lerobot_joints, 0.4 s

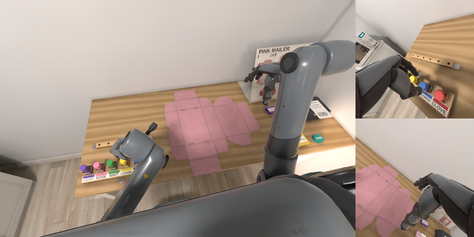R joints 6 16 23 138 25 -111 -2, 436 -381 320, 0 0 -100, 100 0 0, 96, tips 17 -13 122, 29 106 123, 6 107 125, -18 107 121. L joints -8 12 -48 122 -31 -112 91, 368 121 134, -5 -8 -100, -57 -82 9, 18, tips 17 -23 124, 26 -70 125, 6 -44 75, -13 -40 67. Torso joints 769. Base. Camera 119 -15 712, 54 -12 -83, -21 -98 0
{"right_j1.pos": 6.1, "right_j2.pos": 15.7, "right_j3.pos": 23.2, "right_j4.pos": 138.1, "right_j5.pos": 25.4, "right_j6.pos": -110.9, "right_j7.pos": -2.1, "right_grip.pos": 100, "right_thumb_x.pos": 16.9, "right_thumb_y.pos": -12.7, "right_thumb_z.pos": 121.9, "right_index_x.pos": 29.1, "right_index_y.pos": 106.0, "right_index_z.pos": 123.5, "right_middle_x.pos": 5.6, "right_middle_y.pos": 107.0, "right_middle_z.pos": 124.6, "right_ring_x.pos": -18.0, "right_ring_y.pos": 106.8, "right_ring_z.pos": 121.1, "left_j1.pos": -8.0, "left_j2.pos": 11.8, "left_j3.pos": -47.7, "left_j4.pos": 122.4, "left_j5.pos": -31.3, "left_j6.pos": -112.0, "left_j7.pos": 90.6, "left_grip.pos": 19, "left_thumb_x.pos": 16.8, "left_thumb_y.pos": -22.7, "left_thumb_z.pos": 123.9, "left_index_x.pos": 25.6, "left_index_y.pos": -70.3, "left_index_z.pos": 125.1, "left_middle_x.pos": 5.6, "left_middle_y.pos": -43.8, "left_middle_z.pos": 74.9, "left_ring_x.pos": -13.1, "left_ring_y.pos": -40.3, "left_ring_z.pos": 66.9, "t1.pos": 769.4, "forward.pos": 0.0, "left.pos": 0.0, "turn_left.pos": 0.0}

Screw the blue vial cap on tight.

{"right_j1.pos": 6.0, "right_j2.pos": 15.7, "right_j3.pos": 23.3, "right_j4.pos": 138.2, "right_j5.pos": 25.5, "right_j6.pos": -110.8, "right_j7.pos": -2.1, "right_grip.pos": 100, "right_thumb_x.pos": 16.8, "right_thumb_y.pos": -12.7, "right_thumb_z.pos": 121.9, "right_index_x.pos": 29.1, "right_index_y.pos": 105.9, "right_index_z.pos": 123.5, "right_middle_x.pos": 5.6, "right_middle_y.pos": 107.0, "right_middle_z.pos": 124.6, "right_ring_x.pos": -18.0, "right_ring_y.pos": 106.8, "right_ring_z.pos": 121.1, "left_j1.pos": -9.9, "left_j2.pos": 9.2, "left_j3.pos": -47.4, "left_j4.pos": 117.8, "left_j5.pos": -33.0, "left_j6.pos": -111.6, "left_j7.pos": 96.8, "left_grip.pos": 18, "left_thumb_x.pos": 16.3, "left_thumb_y.pos": -22.9, "left_thumb_z.pos": 124.1, "left_index_x.pos": 25.4, "left_index_y.pos": -70.6, "left_index_z.pos": 125.3, "left_middle_x.pos": 5.6, "left_middle_y.pos": -43.8, "left_middle_z.pos": 75.4, "left_ring_x.pos": -13.2, "left_ring_y.pos": -40.3, "left_ring_z.pos": 66.4, "t1.pos": 769.4, "forward.pos": 0.0, "left.pos": 0.0, "turn_left.pos": 0.0}
